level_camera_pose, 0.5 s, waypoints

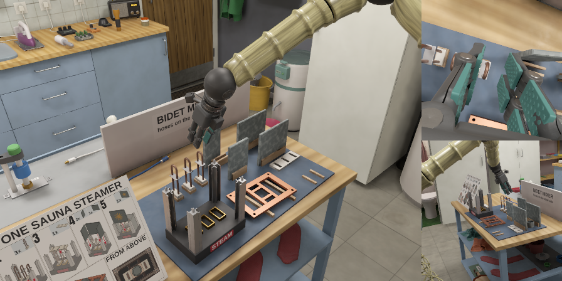R -45 598 945, -28 91 31, 74 -1 68, 28. Camera 788, -1 54 84, 100 2 0
R489650486472591531574499568028

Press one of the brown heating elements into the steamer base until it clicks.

R489667486
